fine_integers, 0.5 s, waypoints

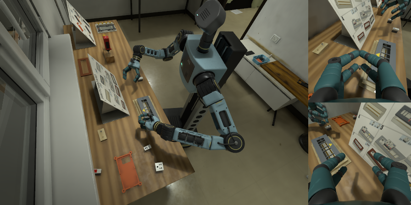R 469 -78 152, 35 76 -55, 91 -41 1, 63, tips 19 -40 131, 19 40 131, -19 40 131, -19 -40 131. L 409 247 139, 51 -68 -52, -79 -62 3, 0, tips 19 6 131, 19 -8 130, -19 -10 131, -19 11 131. Base. Camera 462 680 933, -15 -56 -81, -99 13 9
46892,-7771,15206,-20097,-12974,-10863,6332,1857,-4000,13125,1857,3951,13120,-1857,3980,13118,-1857,-3994,13085,40874,24676,13859,21752,-10374,11959,0,1856,560,13063,1857,-754,13050,-1857,-997,13130,-1857,1116,13116,0,0,0

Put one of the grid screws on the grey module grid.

46959,-7800,15185,-20103,-12968,-10865,6381,1857,-4035,13143,1857,3990,13121,-1857,3976,13124,-1857,-3967,13109,33291,22247,9659,19451,-12902,10494,99,1856,325,12962,1857,-403,12928,-1857,-416,12913,-1857,543,12915,-2,-3,0
